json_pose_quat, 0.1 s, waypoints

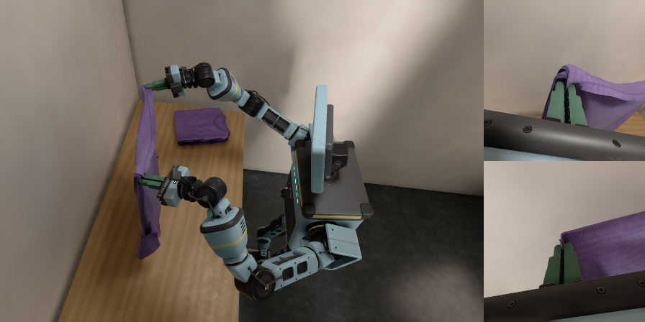R 717 -219 715, 94 26 -23, -22 -6 -97, 3. L 646 179 708, 93 -24 -27, -24 -97 0, 4. Base. Camera 465 612 1436, -11 -60 -80, -99 -2 16
{"right": {"position": [0.717, -0.219, 0.715], "rotation": [0.494, -0.625, 0.473, -0.376], "gripper": 0.003}, "left": {"position": [0.646, 0.179, 0.708], "rotation": [0.075, 0.791, -0.097, 0.599], "gripper": 0.004}, "base": [0.000, 0.000, 0.000]}

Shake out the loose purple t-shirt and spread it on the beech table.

{"right": {"position": [0.740, -0.215, 0.716], "rotation": [0.491, -0.599, 0.486, -0.405], "gripper": 0.000}, "left": {"position": [0.707, 0.187, 0.708], "rotation": [0.060, 0.776, -0.073, 0.623], "gripper": 0.000}}
